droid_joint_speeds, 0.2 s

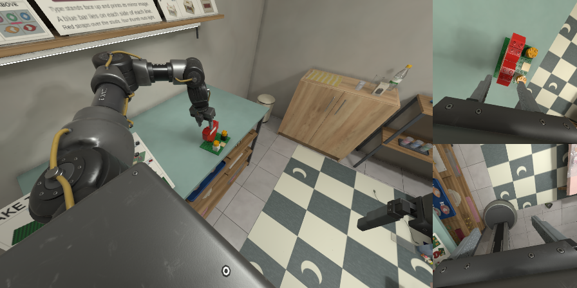R joints 125 30 -86 139 -78 36 -156, 346 -153 350, 0 0 -100, 0 -100 0, 110. L joints 102 62 -107 103 -76 -5 -33, 519 483 156, 20 4 -98, 28 -96 2, 55. Torso joints 748. Base. Head 40 47. Camera 111 76 645, 52 43 -74, 64 -77 1

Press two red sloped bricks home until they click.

[0.01, -0.01, 0.00, -0.02, 0.00, 0.02, -0.01, 0.00, 0.48, -0.29, -0.67, -0.37, 0.17, 0.47, 1.48, 0.23, -0.006, 0.000, 0.000, 0.00, 0.00, 0.00]
